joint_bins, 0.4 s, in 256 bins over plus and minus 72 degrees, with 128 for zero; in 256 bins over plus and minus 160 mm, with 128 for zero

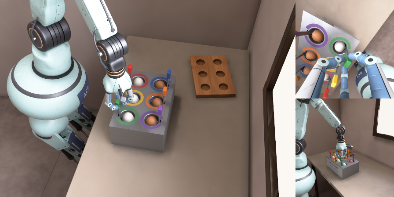R joints 38 4 131 9 39 144, 264 -205 192, 2 0 -100, -99 14 -2, 19, tips 0 -8 145, 18 9 146, -21 11 146. Torso joints 279. Base. Camera 446 -960 1088, -7 66 -75, 99 10 -1

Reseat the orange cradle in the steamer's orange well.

129 118 121 126 145 130 167 128 101 129 144 138 128 112 137 128 128 128 128 128
